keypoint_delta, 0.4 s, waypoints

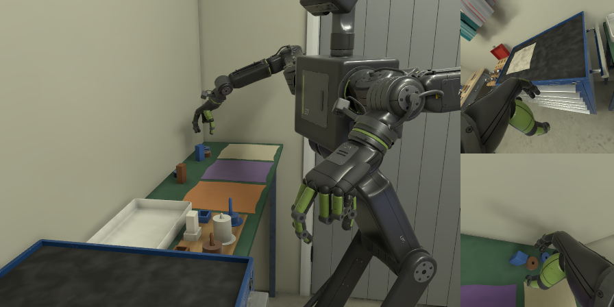R -120 400 1746, 1 100 -1, -79 1 61, 62, tips 15 8 124, 24 86 126, 6 85 126, -10 40 66, -21 39 60. L 142 295 594, -1 100 0, 91 1 42, 64, tips 15 -7 125, 24 -86 125, 6 -86 125, -10 -40 66, -22 -39 60. Base. Camera 532, -1 28 96, 100 2 0

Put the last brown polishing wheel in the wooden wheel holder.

R496552560503500499496500505i500500500r500500499l500500500 L500499500t500500500i500500500m500500500r500500500l500500500 B500500500
